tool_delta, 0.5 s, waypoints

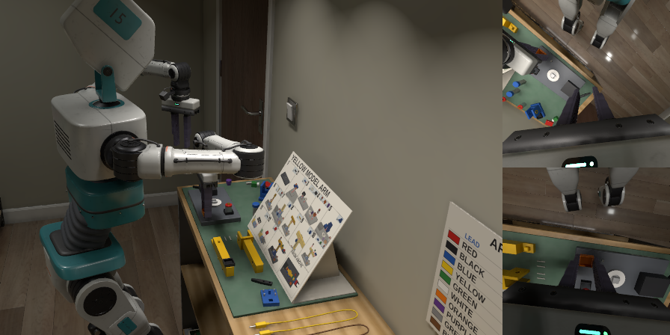R -129 855 1561, 0 100 0, -29 0 96, 31. L -231 679 1743, 0 100 0, -91 0 41, 32. Base. Camera 1706, 1 40 91, 100 -3 0

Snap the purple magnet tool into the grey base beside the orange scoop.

R500500499500500500515 L500500500 B500500500
